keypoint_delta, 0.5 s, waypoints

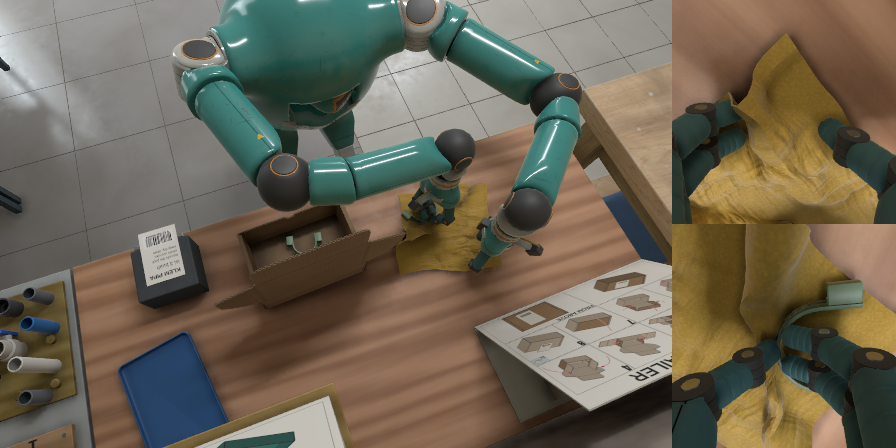R 225 842 346, 5 99 -12, -64 12 76, 0, tips 0 -11 146, 12 7 145, -12 5 145. L 326 849 265, 0 100 1, -52 1 -86, 50, tips 0 33 145, 12 -34 146, -12 -35 146. Base. Camera 1646, 1 93 36, 100 -1 0

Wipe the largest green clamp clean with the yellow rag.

R462492552503499496497500503t500524487i500486494m500486493 L502512499500499503494500496t500502501i500502501m500502501 B500500500
